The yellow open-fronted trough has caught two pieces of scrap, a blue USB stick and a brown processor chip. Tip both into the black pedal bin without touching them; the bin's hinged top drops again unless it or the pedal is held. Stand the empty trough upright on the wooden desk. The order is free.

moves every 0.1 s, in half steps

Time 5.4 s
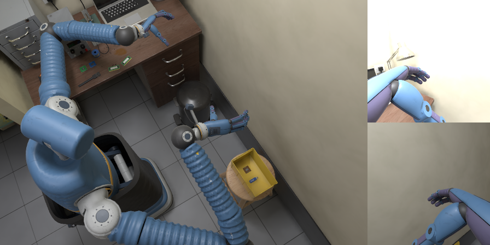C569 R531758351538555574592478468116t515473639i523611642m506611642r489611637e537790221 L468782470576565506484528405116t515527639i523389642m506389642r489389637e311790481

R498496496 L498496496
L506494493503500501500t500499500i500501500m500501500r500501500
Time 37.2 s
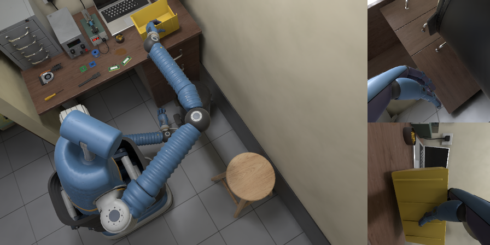C569 R451828511548564560437477574000t514533645i524547643m505548642r490548638e500793354 L437989447494574567533565431024t515478644i523439642m506439642r489438638e331930374

R498500496499500503500
R498506496497500504500
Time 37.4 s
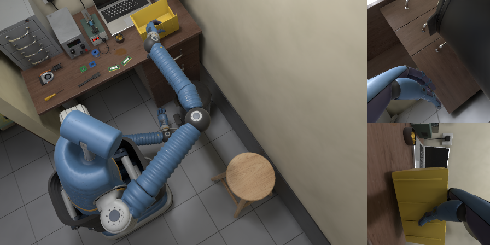C569 R451829511547565560437477574000t514533645i524547643m505548642r490548638e500793354 L437989447494574567533565431024t515478644i523439642m506439642r489438638e331930374

R498514496494500505500
R496522497490500507500
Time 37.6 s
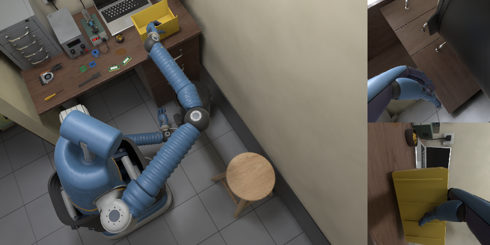C569 R451831510546568558437479575000t514533645i524547643m505548642r490548638e500793354 L437989447494574567533565431024t515478644i523439642m506439642r489438638e331930374

R496522497492500506500t504529495r501486490
R496520497494500505500
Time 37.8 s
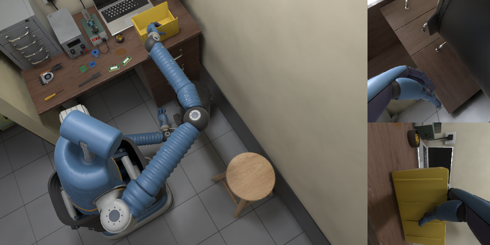C569 R451834510545570555438480576000t514533645i524547643m505548642r491548637e499793355 L437989447494574567533565431024t515478644i523439642m506439642r489438638e331930374

R498514496
R499508498t504529495r500488491e496528506
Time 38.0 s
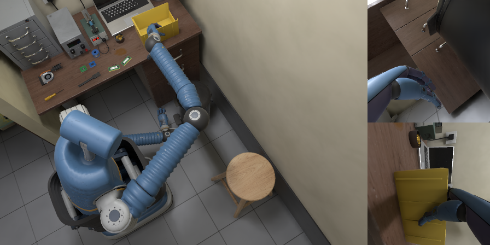C569 R451836510544571554438481576000t515533645i524547643m505548642r491547636e498794355 L437989447494574567533565431024t515478644i523439642m506439642r489438638e331930374

R499506498500500500500e496536506
R499508498e496538506
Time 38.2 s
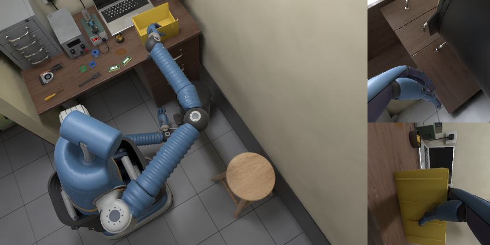C569 R451836510544572554438481576000t514534645i524548643m505548642r491548636e499796356 L437989447494574567533565431024t515478644i523439642m506439642r489438638e331930374

Rt505528495r499489492e497528504 L502496499
R499508498
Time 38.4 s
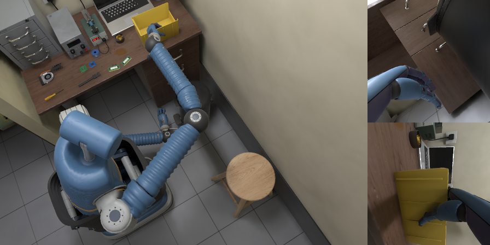C569 R451836510544572554438481576000t514534645i524548643m505548642r490548636e499798356 L437989447494574567533565431024t515478644i523439642m506439642r489438638e331930374

hold
hold
R500508500499500498500t503514499i498494498m500497499r501494497
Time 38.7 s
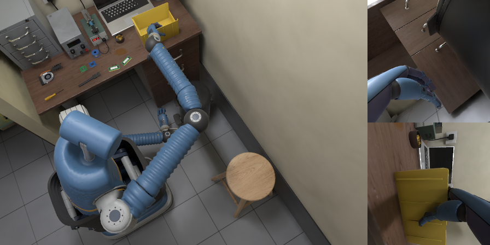C569 R451836510544572554438481576000t514534645i524548643m505548642r489548635e498798356 L437989447494574567533565431024t515478644i523439642m506439642r489438638e332930374

Rt501500500i500500501m500499500r501500500
Rt500499500i500501500m500501500r500501500
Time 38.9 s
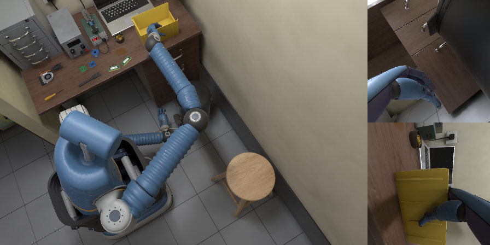C569 R451836510544572553438482576001t513532645i524548644m505548642r489548636e498798356 L437989447494574567533565431024t515478644i523439642m506439642r489438638e332930374

hold
R501502497t500501500i500501499m500502500r500501500
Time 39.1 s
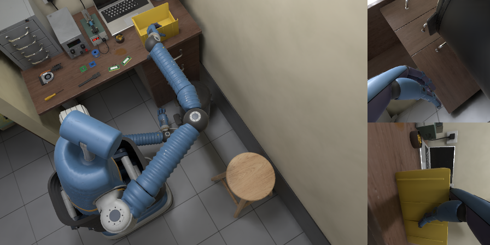C569 R450837510544573553438481576004t513530645i524549643m505549642r489549636e498798356 L437989447494574567533565431024t515478644i523439642m506439642r489438638e332930374

Rt501500501i500501500m500502500r500502500
Rt501496501i500505500m500505500r500505500
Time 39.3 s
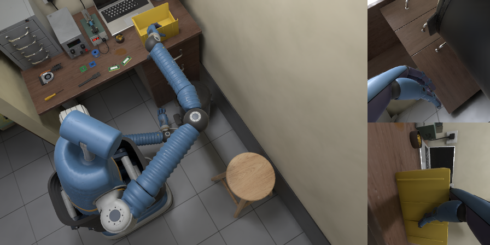C569 R450837510544573553438481576005t514530646i524550643m505550642r489550636e498798356 L437989447494574567533565431024t515478644i523439642m506439642r489438638e332930374

R501502497503500496500t501489500i501512499m500510500r500510501
Rt501486499i499516498m501512500r500512501
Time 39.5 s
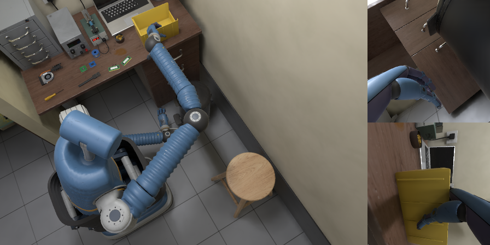C569 R450837510544572553438481576019t514523646i525558643m505557642r489557636e498798356 L437989447494574567533565431024t515478644i523439642m506439642r489438638e332930374

Rt501487499i499518498m501512500r501512501
Rt500494499i498514498
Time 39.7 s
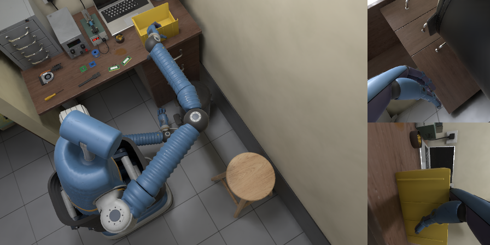C569 R450837510544572553438481576037t515515645i524569641m506565642r489565637e498799356 L437989447494574567533565431024t515478644i523439642m506439642r489438638e332930374

Ri497508499
R499496498i498504500m500502500r500502500
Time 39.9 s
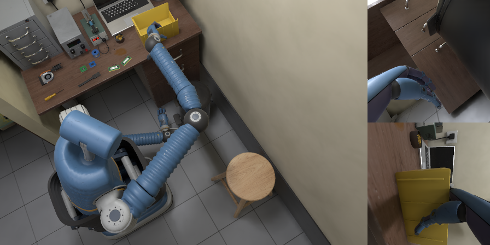C569 R450837510544572553438481576041t514514644i522574640m506566642r490567637e498799356 L437989447494574567533565431024t515478644i523439642m506439642r489438638e332930374

R498488496t500501500i499500500m500501500
R496472495t500499500i501499501m500503500r500504500
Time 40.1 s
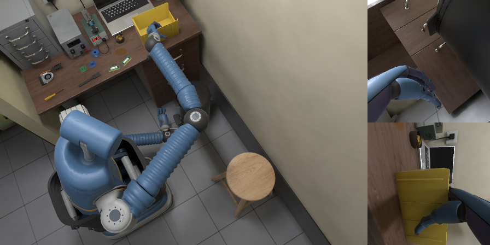C569 R450836510544572553438481576041t515515644i521575641m506567642r490568637e498798356 L437989447494574567533565431024t515478644i523439642m506439642r489438638e332930374

R490452494i501496501
R486434489t500495500i501499502m500505500r500505500
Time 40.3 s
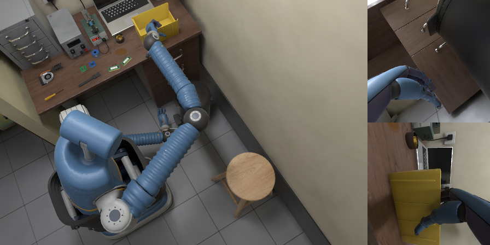C569 R449830510545572554438481576043t514513644i522572642m506570642r490571637e498796356 L437989447494574567533565431024t515478644i523439642m506439642r489438638e332930374

R485426487i501500501
R492424479t500496499i501502500m500504500r500504500
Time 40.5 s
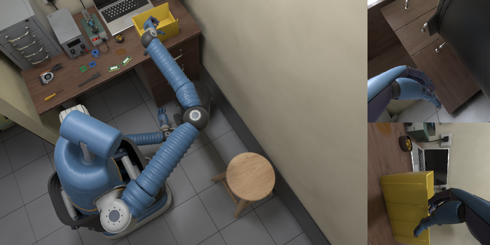C569 R448823508545571554438482576048t514510644i523573642m506573642r490573637e498792355 L437989447494574567533565431024t515478644i523439642m506439642r489438638e332930374

R502430466t500496499i500503500m500504500r500504500e516458482
R517440448i500503500
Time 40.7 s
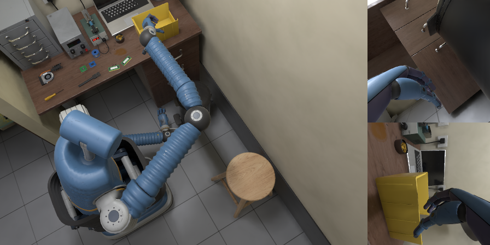C569 R449816504545571554438481576052t514509644i523575642m506575642r490576637e500787353 L437989447494574567533565431024t515478644i523439642m506439642r489438638e332930374

R533448429t500494499i500505500m500505500r500505500e551466449
R541458419t500497500i500502500m500502500r500502500e559462437
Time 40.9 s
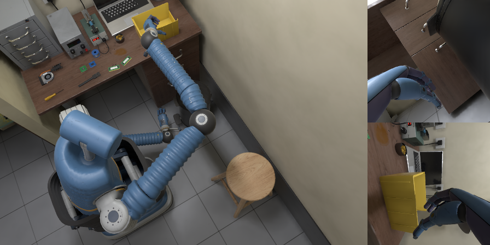C569 R453811497545571554438481576057t514506644i523578642m506578642r490578637e505783348 L437989447494574567533565431024t515478644i523439642m506439642r489438638e332930374

R542462420t500495499i500504500m500504500r500504500e556468436
R533470434t501498500i500501500m500502500r500502500e542476449
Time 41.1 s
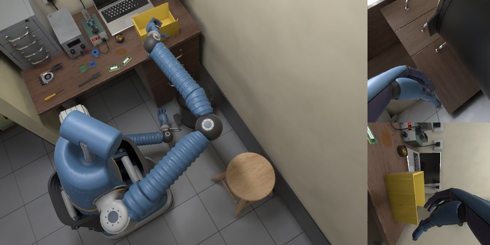C569 R457808489545571554438481576061t514504643i523579642m506579642r490580637e512779340 L437989447494574567533565431024t515478644i523439642m506439642r489438638e332930374

R523482454t501495499i500504500m500505500r500505500e528494467
R512488474m500503500e516500482
